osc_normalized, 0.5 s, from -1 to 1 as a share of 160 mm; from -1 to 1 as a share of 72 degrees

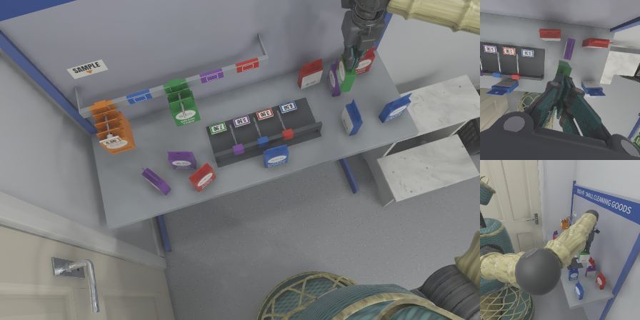R 679 -323 273, -1 -1 -100, -33 -94 1, 2. Camera 257 143 1115, 33 -10 -94, -43 -90 -5

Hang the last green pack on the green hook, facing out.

[-0.036, 0.813, 0.144, 0.004, -0.007, 0.439, 1.00]
